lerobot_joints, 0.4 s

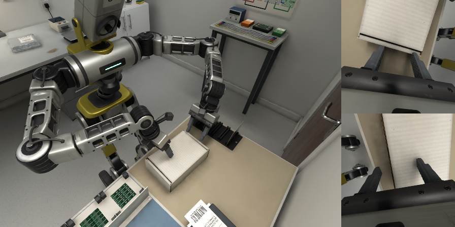R joints 83 32 -85 107 -99 76 -19, 437 -33 76, 15 27 -95, 98 6 17, 80. L joints 90 45 -95 95 -74 66 -40, 476 123 74, 2 -42 -91, -100 -6 0, 60. Torso joints 383. Base. Camera 748 -314 707, -48 50 -72, 70 71 3
{"right_j1.pos": 83.4, "right_j2.pos": 31.5, "right_j3.pos": -84.5, "right_j4.pos": 106.9, "right_j5.pos": -99.2, "right_j6.pos": 76.3, "right_j7.pos": -19.2, "right_grip.pos": 72, "left_j1.pos": 90.4, "left_j2.pos": 45.1, "left_j3.pos": -94.9, "left_j4.pos": 95.5, "left_j5.pos": -74.0, "left_j6.pos": 65.7, "left_j7.pos": -40.3, "left_grip.pos": 55, "t1.pos": 383.0, "forward.pos": 0.0, "left.pos": 0.0, "turn_left.pos": 0.0}

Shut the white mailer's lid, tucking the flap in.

{"right_j1.pos": 82.3, "right_j2.pos": 32.0, "right_j3.pos": -85.3, "right_j4.pos": 107.4, "right_j5.pos": -101.3, "right_j6.pos": 74.8, "right_j7.pos": -19.0, "right_grip.pos": 72, "left_j1.pos": 90.3, "left_j2.pos": 45.0, "left_j3.pos": -95.1, "left_j4.pos": 95.5, "left_j5.pos": -74.3, "left_j6.pos": 65.5, "left_j7.pos": -40.2, "left_grip.pos": 55, "t1.pos": 382.8, "forward.pos": 0.0, "left.pos": 0.0, "turn_left.pos": 0.0}
